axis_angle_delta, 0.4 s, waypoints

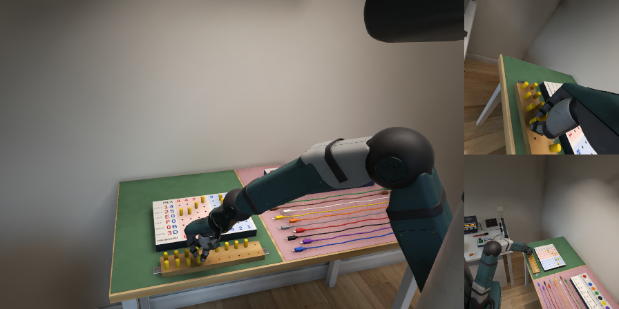R 389 458 47, 0 0 -100, 61 80 0, 2, tips 15 34 125, 16 57 126, 6 43 74. Camera -274 411 692, 89 -5 -45, -4 -100 3

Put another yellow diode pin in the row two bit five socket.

position: 0.6 0.0 3.4; rotation: -0.67 -0.50 -0.55 0.1; gripper: 0.0; thumb: 0.1 1.5 -0.5; index: 0.2 -1.4 -0.6; middle: 0.0 0.0 -0.4
